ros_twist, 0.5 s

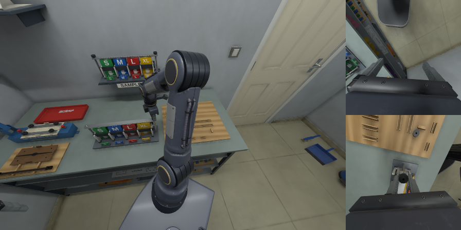R 326 -434 176, 0 0 -100, -78 63 0, 26. L 409 176 302, 0 0 -100, 0 100 0, 110. Base. Head -63 49. Camera 7 -70 737, 29 -59 -75, -89 -45 0

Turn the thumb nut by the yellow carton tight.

right_twist: {linear: {x: 0.000, y: 0.002, z: 0.001}, angular: {x: 0.00, y: 0.01, z: -2.10}}
right_gripper: {position: 0.020}
left_twist: {linear: {x: 0.000, y: 0.000, z: 0.000}, angular: {x: 0.00, y: 0.00, z: 0.00}}
left_gripper: {position: 0.110}
cmd_vel: {linear: {x: 0.000, y: 0.000}, angular: {z: 0.000}}
head: {pan: 0.00, tilt: 0.00}
